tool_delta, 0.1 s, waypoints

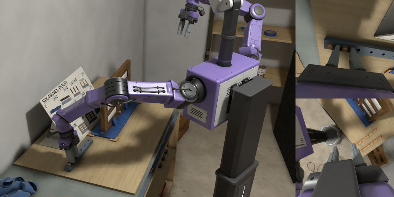R 205 579 1730, -25 94 -23, -69 0 72, 40. L -316 1023 1235, 17 98 -5, 29 0 96, 30. Base. Camera 1924, 1 49 87, 100 -3 0

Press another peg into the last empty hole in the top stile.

R499500500500500500500 L500500502500500500500 B500500501
